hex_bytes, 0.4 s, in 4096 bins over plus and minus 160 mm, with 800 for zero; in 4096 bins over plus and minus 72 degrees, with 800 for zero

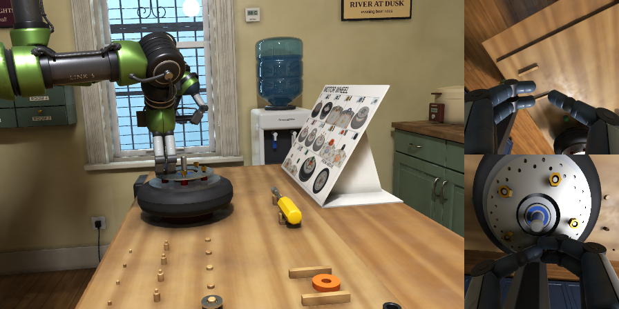R -146 179 770, 0 100 -2, 28 -1 -96, 0, tips 0 -7 127, 12 4 128, -12 4 129. L -138 115 1155, 0 100 0, 91 0 -41, 16, tips 0 17 129, 12 -16 131, -12 -15 131. Base. Camera 284, -1 18 98, 100 4 0

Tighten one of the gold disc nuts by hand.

81E8077F88077FCC36FFE800800800800800800800800800802804802800800800DF4800800800800800800800800800800800800
